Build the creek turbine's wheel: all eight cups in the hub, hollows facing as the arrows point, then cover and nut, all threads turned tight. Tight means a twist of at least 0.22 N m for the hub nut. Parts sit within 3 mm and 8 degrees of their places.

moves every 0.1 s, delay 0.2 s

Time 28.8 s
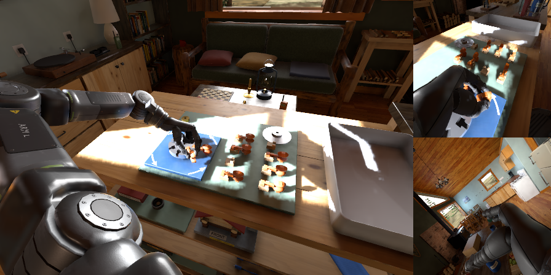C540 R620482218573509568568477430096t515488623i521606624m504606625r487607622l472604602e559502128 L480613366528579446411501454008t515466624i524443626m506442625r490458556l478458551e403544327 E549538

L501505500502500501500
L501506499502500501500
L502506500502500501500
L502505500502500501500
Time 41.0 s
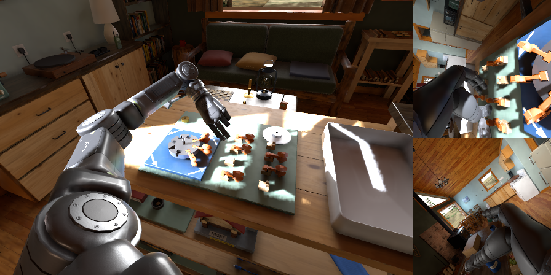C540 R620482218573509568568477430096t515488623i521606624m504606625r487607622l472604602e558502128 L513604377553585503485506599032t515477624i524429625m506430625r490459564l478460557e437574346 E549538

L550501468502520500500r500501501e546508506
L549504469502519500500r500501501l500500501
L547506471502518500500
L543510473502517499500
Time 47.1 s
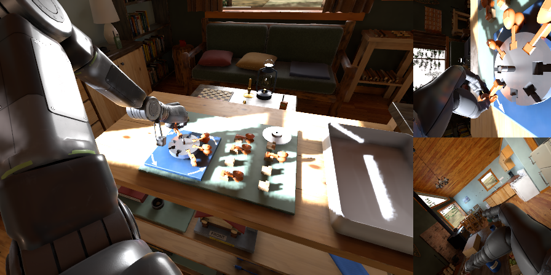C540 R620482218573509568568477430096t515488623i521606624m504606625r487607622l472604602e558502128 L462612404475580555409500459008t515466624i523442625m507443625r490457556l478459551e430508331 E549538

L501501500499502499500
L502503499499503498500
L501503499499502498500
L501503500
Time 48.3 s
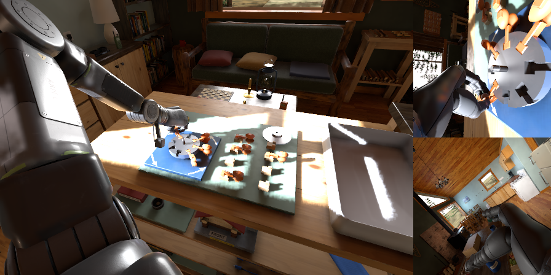C540 R620482218573509568568477430096t515488623i521606624m504606625r487607622l472604602e558502128 L463617404480584551408502461008t515466624i523443625m507443625r490457556l478459551e423516331 E549538

hold
hold
hold
Le507496502
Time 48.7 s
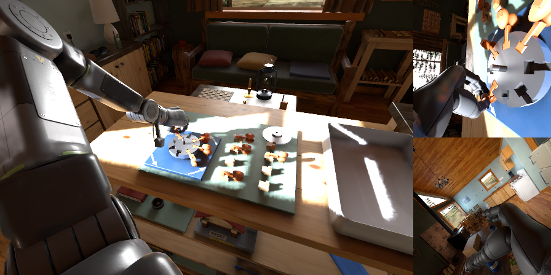C540 R620482218573509568568477430096t515488623i521606624m504606625r487607622l472604602e558502128 L462617404480584550408501461008t515466624i523443625m507443625r490457556l478459551e422516331 E549538

Le514492503
Le519490504
L502499500e522489505
Le526488506
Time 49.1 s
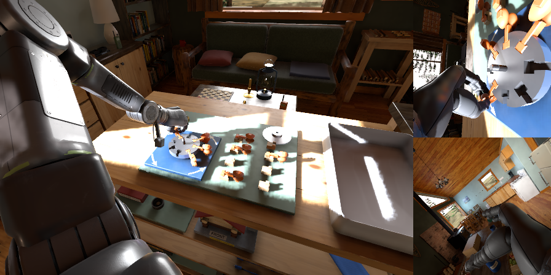C540 R620482218573509568568477430096t515488623i521606624m504606625r487607622l472604602e558502128 L462617404480584550408501461008t515466624i523443625m507443625r490457556l478459551e427513332 E549538

Le531489506
Le537490507
Le541492507
Le546494507
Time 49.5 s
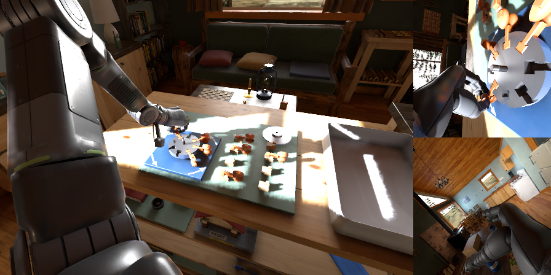C540 R620482218573509568568477430096t515488623i521606624m504606625r487607622l472604602e558502128 L463617404481584550408502461008t515466624i523443625m507443625r490457556l478459551e440509335 E549538

Lt501484495m499508497e548499507
Lt500492498i500504499m499504499e537501505
L501500500t501500500i500499500m500500499
Lt500501500m500499500
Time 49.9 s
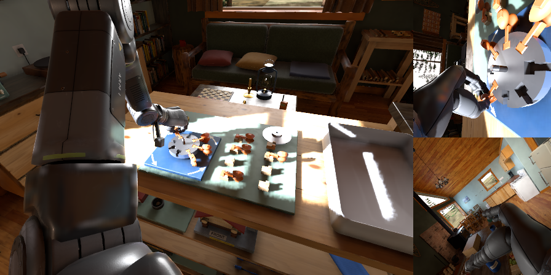C540 R620482218573509568568477430096t515488623i521606624m504606625r487607622l472604602e558502128 L462617404480584550408501462009t515466624i524442626m506443626r490457556l478459551e458508338 E549538

Lt500501500i500498500m501498500
Lt500502500i500498500m500498500
Lt500503500i500496500m500497500
L502491500t500509500i500490500m500490500r500501502l501502502
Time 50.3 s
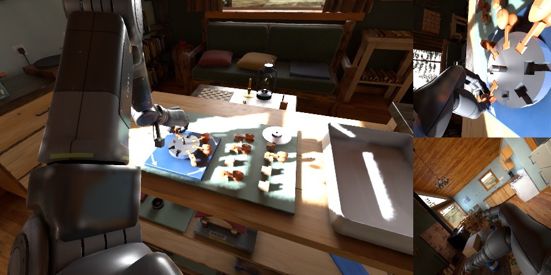C540 R620482218573509568568477430096t515488623i521606624m504606625r487607622l472604602e558502128 L463618404480584550408501461014t515469624i524440626m507440625r490457556l478459551e459508338 E549538

L503478499i500490500m500490500r500502506l500502505
L515471495497497499500r500502504l501502505
L531473490491493496500t500502500r500503504l500501503e496476480
L544480486487490494500r500502504l500500502e489481482
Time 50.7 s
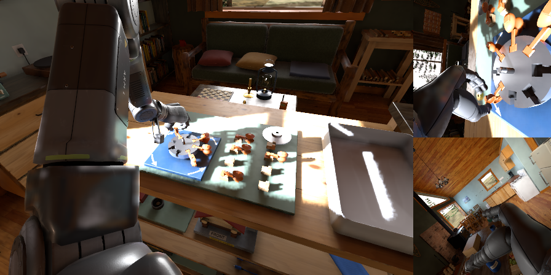C540 R620482218573509568568477430096t515488623i521606624m504606625r487607622l472604602e558502128 L465611403480585548408502460031t515476624i524430626m507431625r490459560l478461555e459503334 E549538

L549487484485488493500l500500502e487489488
L550492484485487491500
L550495484485487490500r500499502l501500502
L550497484485488489500
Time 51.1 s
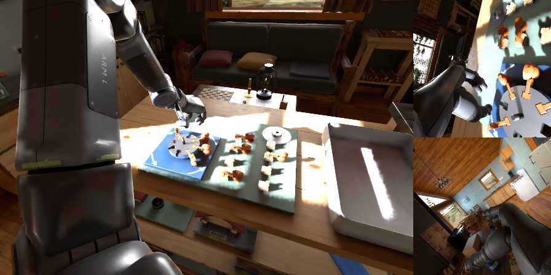C540 R619482218573509568568477430096t515488623i521606624m504606625r487607622l472604602e558502128 L487604395485596524418501443032t515477624i524429626m507430625r490461564l478461558e455497328 E549538

L550497483486488489500l500500502
L548498483487488488500l500500501
L549499483488488488500r500500501
L540500486490490490500
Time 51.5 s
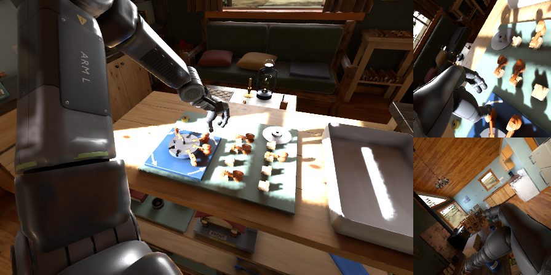C540 R619482218573509568568477430096t515488623i521606624m504606625r487607622l472604602e558502128 L509604387499600502430501429032t515477624i524429626m507430625r490460566l479461559e451500331 E549538

L526500491493493493500
L516500495496496495500
L512500496497497496500
L513500495497497496500
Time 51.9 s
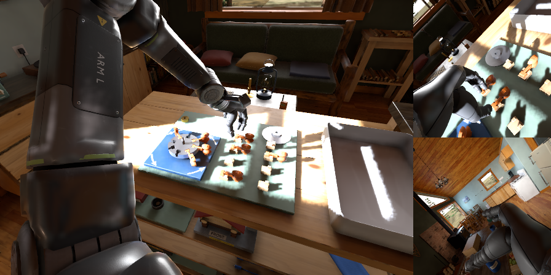C540 R620482218573509568568477430096t515488623i521606624m504606625r487607622l472604602e558502128 L519604383508599493437500422032t515477624i524429626m507430625r490460566l479461559e457501332 E549538

L513500495497496496500
L513500495497496496500
L514503493496497496500e494509508
L516503493496497496500e469524518
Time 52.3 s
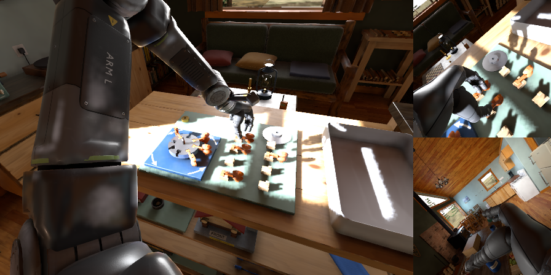C540 R619482218573509568568477430096t515488623i521606624m504606625r487607622l472604602e558502128 L525604381515598489441500419032t515477624i524429626m507430625r490460566l479461559e462500332 E549538

L519501495497495494500e463532522
L519499498498493493500
L518500495497494494500
L520501492496495494500
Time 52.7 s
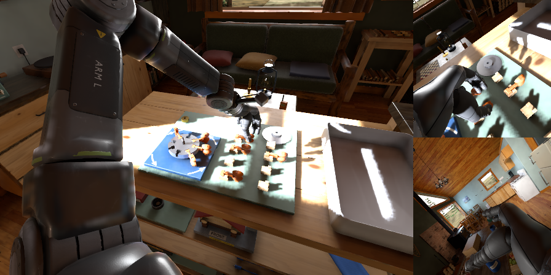C540 R620482218573509568568477430096t515488623i521606624m504606625r487607622l472604602e558502128 L532605378523596486446500416032t515477624i524429626m507430625r490460566l479461559e452510339 E549538

L530504488495493491500
L539508485494490487500e502536518
L539512486493489486500
L532513488494491488500
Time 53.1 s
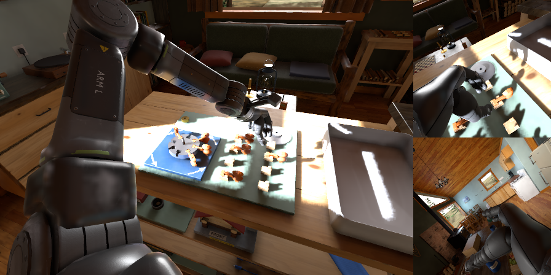C540 R620482218573509568568477430096t515488623i521606624m504606625r487607622l472604602e558502128 L547607372540590482458500409032t515477624i524429626m507430625r490460566l479461559e452521345 E549538

L521515493497494492500
L511516496499497496500e508517506
L504510498
hold
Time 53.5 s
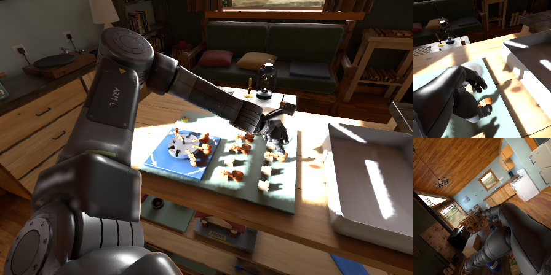C540 R619482218573509568568477430096t515488623i521606624m504606625r487607622l472604602e558502128 L555614369549585481465500406032t515477624i524429626m507430625r490460566l479461559e455533349 E549538

hold
L500500500
L500501500t500497500i500504500m500503500
L500508500t500494500i500506500m500505500e503503501
L500515500m500505500e508503501
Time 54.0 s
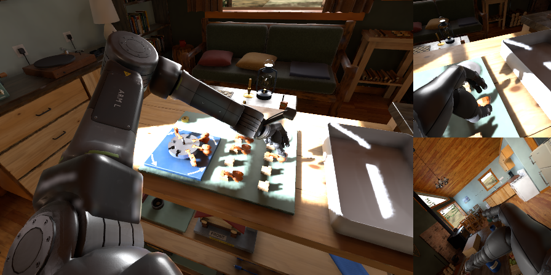C540 R620482218573509568568477430096t515488623i521606624m504606625r487607622l472604602e558502128 L556614369550585481465500406032t515477624i524429626m507430625r490460566l479461559e456533349 E549538

L500516500t500495500i500506500m500505500
L500513500t500496500i500506500m500505500
Lt500496500i500506500m500505500
L500502500t500495500i500506500m500506500
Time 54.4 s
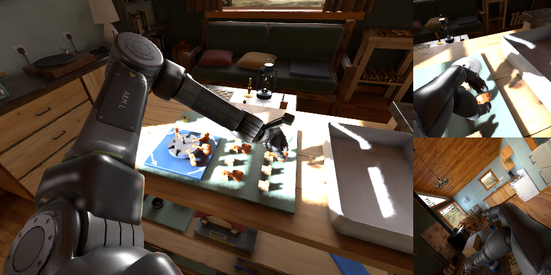C540 R619482218573509568568477430096t515488623i521606624m504606625r487607622l472604602e558502128 L555619369549585481465500406019t515471625i524437626m507436625r490460566l479461559e458535350 E549538

Lt500495500i500506500m500506500
Lt500497500i500507500m500506500
Lt500495499i499503499m499502499
Lt501487496i498505497m499504497r500500498l500500498
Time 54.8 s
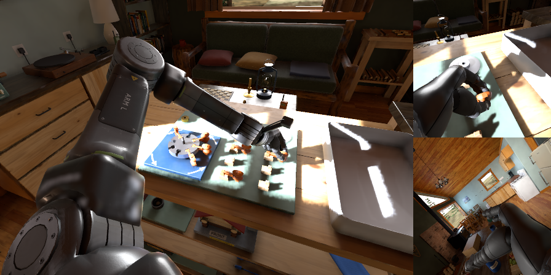C540 R619482218573509568568477430096t515488623i521606624m504606625r487607622l472604602e558502128 L555620369550585481465500406010t515468625i524443627m507442626r490460566l479461559e458536350 E549538

Lt502480492i498507496m499507495r500500497l501500497
Lt502480492i498509496
Lt502481493i498511496m499510496r500500497l501499497
L500497500r500500497
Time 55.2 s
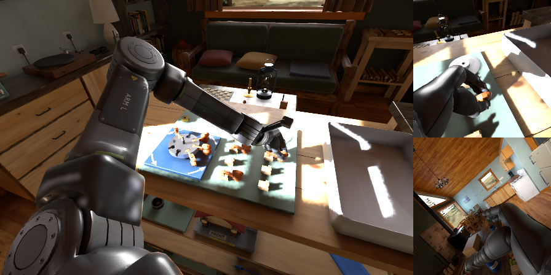C540 R619482218573509568568477430096t515488623i521606624m504606625r487607622l472604602e558502128 L555621369549585481465500406008t515465624i524442626m506442625r490460564l479461557e458536350 E549538

L500488500l500500498
L498476501500498500500m500509496r500500497l500500498
L489466504500490499500
L477463509500481499500r500500497l500499498
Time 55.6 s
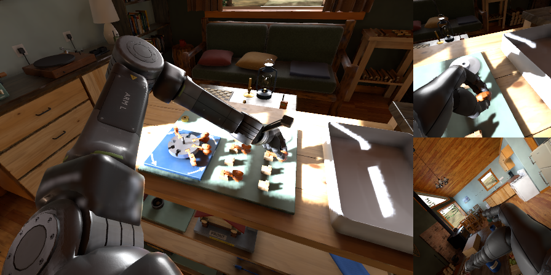C540 R619482218573509568568477430096t515488623i521606624m504606625r487607622l472604602e558502128 L555616369550585482466500406008t515466624i523443626m506442625r491460561l479460554e457532349 E549538

L465468514499475499500
L457477518499473499500
L452485520500472499500r499499499l500499498
L451490521500472499500
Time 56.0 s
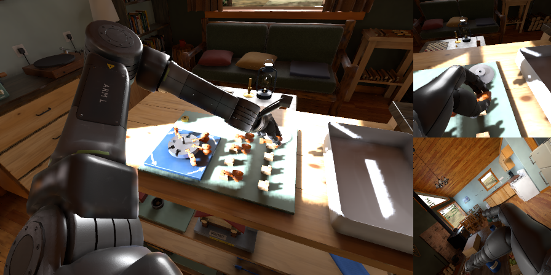C540 R619482218573509568568477430096t515488623i521606624m504606625r487607622l472604602e558502128 L544603374554584496493500400008t515466624i523443626m506442625r491460558l479460553e445528346 E549538

L450495522500472499500
L450497522501472499500r500499499
L450499522501472499500
L451501522501472499500
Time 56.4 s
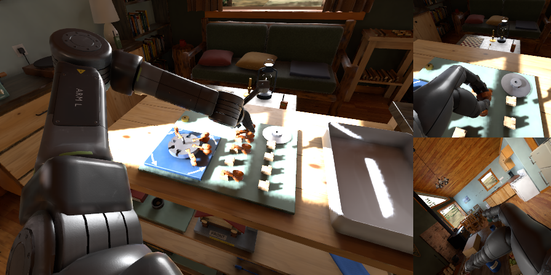C540 R619482218573509568568477430096t515488623i521606624m504606625r487607622l472604602e558502128 L523599383553583518533500406008t515466624i523443626m506442625r490459557l478459551e432532344 E549538

L451503523501472499500t501481493r500498499
L451504523501472499500
L452506522501472499500
L455509521501473500500
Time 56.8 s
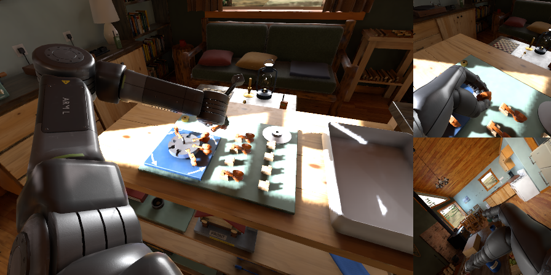C540 R619482218573509568568477430096t515488623i521606624m504606625r487607622l472604602e558502128 L502600394543581539567500426008t515466624i523443626m506442625r490458556l478459551e425537342 E549538

L460514519501475500500
L468518515501479500500
L481520510501487500500
L491519505501494500500
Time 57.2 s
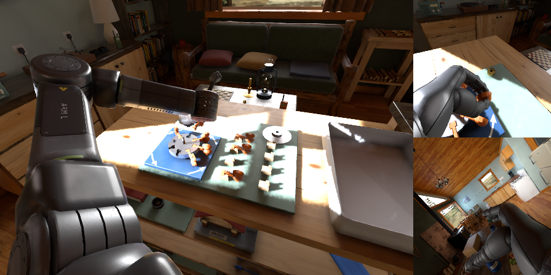C540 R619482218573509568568477430096t515488623i521606624m504606625r487607622l472604602e558502128 L481606403525580554591499459008t515466624i523443626m506442625r490457556l478459551e425539342 E549538

L498512501500498501500
hold
L501499500500500500500
hold
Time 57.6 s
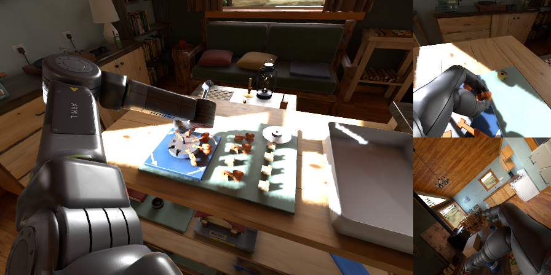C540 R619482218573509568568477430096t515488623i521606624m504606625r487607622l472604602e558502128 L478612404521580556593500464008t515466624i523443626m506442625r490457556l478459551e428540344 E549538

L501499500500499500500e498502500
L501501501499497500500e502505502
L501502501497494500500e507505504
L502503500
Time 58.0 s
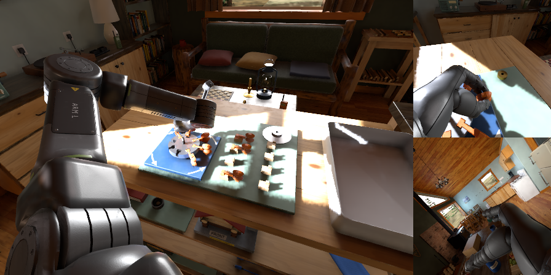C540 R619482218573509568568476430096t515488623i521606624m504606625r487607622l472604602e558502128 L478612405521580556594499466008t515466624i523443626m506442625r490457556l478459551e428541344 E549538

L502502500
L501504500499500501500
L500505500498500501500
L501506500498500501500
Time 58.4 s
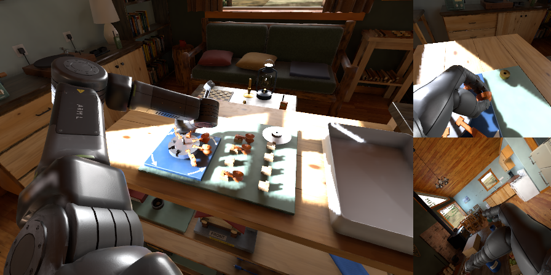C540 R620482218573509568568477430096t515488623i521606624m504606625r487607622l472604602e558502128 L478614405518582555595499470008t515466624i523443626m506442625r490457556l478459551e430542345 E549538

L501506500498500501500
L501505500498500501500
L501504500498500501500
hold
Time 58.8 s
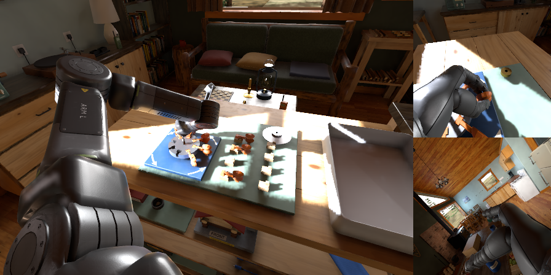C540 R620482218573509568568477430096t515488623i521606624m504606625r487607622l472604602e558502128 L478616405517583553595499470008t515466624i523443626m506442625r490457556l478459551e431542346 E549538

L501500501499500500500
hold
L501499500
hold
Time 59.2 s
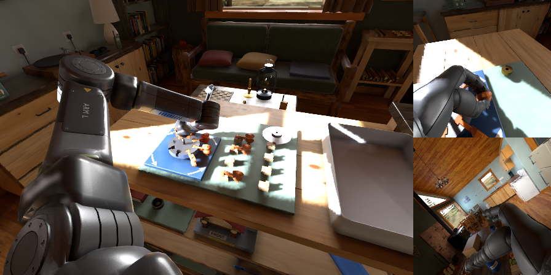C540 R620482218573509568568477430096t515488623i521606624m504606625r487607622l472604602e558502128 L478617405517584551595499470008t515466624i523443626m506442625r490457556l478459551e432542346 E549538

hold
Lt501491497i499505498m500505498
L501500500t501500500i500501500m500501500
Lt500501500i500499500m500499500
L501500500t500501500i500498500m500498500
Lt500501500i500497500m500497500
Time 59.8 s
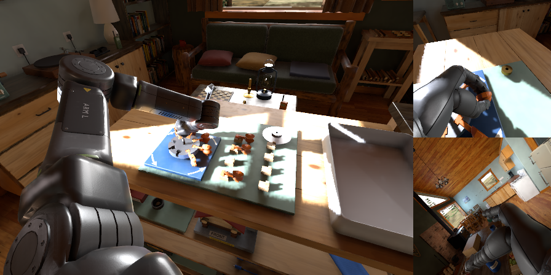C540 R620482218573509568568477430096t515488623i521606624m504606625r487607622l472604602e558502128 L478618405517584551595499470011t515468624i523442626m506442626r490457556l478459551e432542346 E549538

L501497500t500502500i500497500m500497500
L502484499t500508500i500491500m500491500r500501504l500500502
L505472498498503501500t500509500i500490500m500490500l500501503
L515470494492513504500t500507500r500502507l501502506
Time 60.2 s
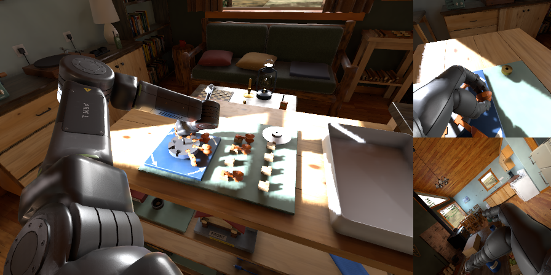C540 R620482218573509568568477430096t515488623i521606624m504606625r487607622l472604602e558502128 L478617405517585551595499470015t515469624i523439626m506439626r490457556l478459551e431541345 E549538

L525476490485524507500t500503500l500501504
L532483487482529510500r500500503e502491499
L534490487483531512500r500500502l500500502
L536494486484531515500r500500502
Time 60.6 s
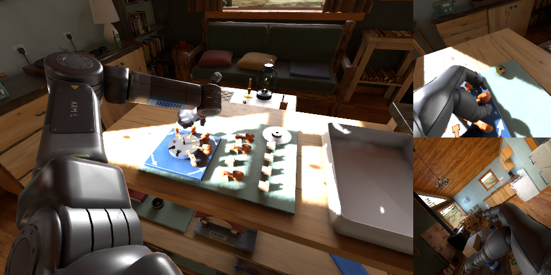C540 R620482218573509568568477430096t515488623i521606624m504606625r487607622l472604602e558502128 L486606401521592533586499448032t515477624i523430626m507429626r490459563l478460556e430538344 E549538

L536496486486531516500
L537498485488532518500r500500502l500500502
L537499484490532519500r500501501
L537500483492531520500
